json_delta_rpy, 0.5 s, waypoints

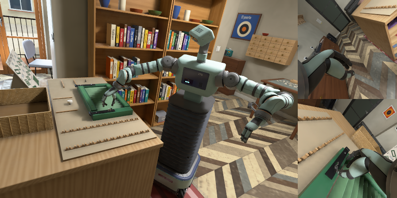R 581 -359 90, -1 0 -100, 86 -50 0, 31, tips 19 22 105, 18 76 105, 3 55 105. L 519 401 163, 0 0 -100, -94 34 0, 12, tips 12 -27 104, 20 -51 105, 6 -52 105. Base. Camera 1352 296 600, -82 -41 -40, -50 86 13

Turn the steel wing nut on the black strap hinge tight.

{"right": {"position": {"x": -5.1, "y": -12.5, "z": 0.8}, "rotation": {"roll": 0.1, "pitch": -0.2, "yaw": 34.8}, "index": {"index_x": 0.0, "index_y": -0.2, "index_z": 0.0}, "middle": {"middle_x": -0.4, "middle_y": 0.1, "middle_z": -0.3}}, "left": {"position": {"x": 0.0, "y": 0.1, "z": 0.0}, "rotation": {"roll": 0.0, "pitch": 0.1, "yaw": 0.0}, "grip": 0.14, "thumb": {"thumb_x": 0.2, "thumb_y": -0.3, "thumb_z": 0.0}, "index": {"index_x": 0.0, "index_y": -0.1, "index_z": 0.0}, "middle": {"middle_x": 0.0, "middle_y": 0.1, "middle_z": 0.0}}}
